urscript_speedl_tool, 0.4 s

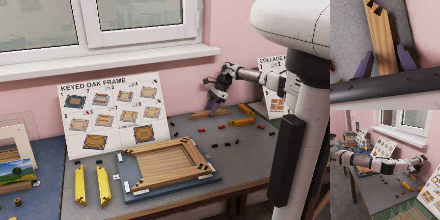R 198 589 1180, -42 90 -10, -24 0 97, 50. Base. Camera 613, -2 44 90, 100 5 0

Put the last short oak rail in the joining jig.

speedl(in_tool([0.000, 0.000, 0.000, -0.01, 0.00, 0.02]), a=5)
rq_move(231)
set_base([0.000, 0.000, 0.000])
